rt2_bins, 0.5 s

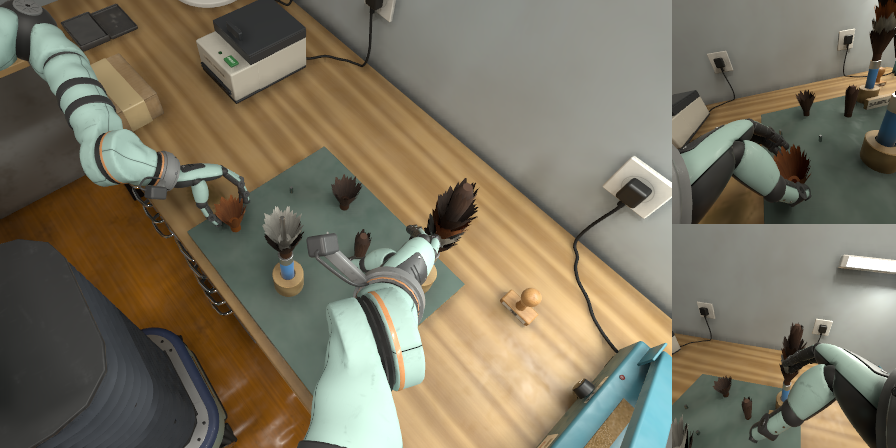R 539 -239 282, 8 61 -79, 99 -14 0, 80, tips 12 -7 104, 18 86 105, 3 85 105. L 449 31 81, 15 -56 -82, -97 -26 0, 49, tips 13 -7 105, 18 -70 106, 3 -68 106. Base. Camera 336 -392 764, 32 38 -87, 82 -57 5

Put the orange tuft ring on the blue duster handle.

0 128 128 128 128 128 128 3 128 128 128 128 128 128 128 128 128 128 125 173 128 128 128 151 129 119 127 128 136 128 128 133 128 128 128 128
